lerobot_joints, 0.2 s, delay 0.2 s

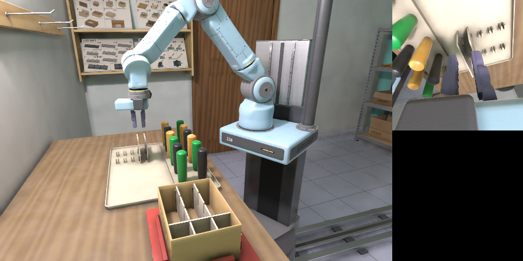R joints 26 34 12 101 -23 53 -74, 549 -158 171, 0 0 -100, 77 -64 0, 18. Torso joints 515. Camera 996 536 427, -68 -66 -33, -69 72 -2
{"j1.pos": 26.3, "j2.pos": 34.0, "j3.pos": 11.8, "j4.pos": 101.1, "j5.pos": -23.1, "j6.pos": 53.3, "j7.pos": -74.3, "grip.pos": 25, "t1.pos": 515.1}

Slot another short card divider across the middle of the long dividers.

{"j1.pos": 33.6, "j2.pos": 36.3, "j3.pos": 13.8, "j4.pos": 102.3, "j5.pos": -24.7, "j6.pos": 49.8, "j7.pos": -86.9, "grip.pos": 25, "t1.pos": 515.1}
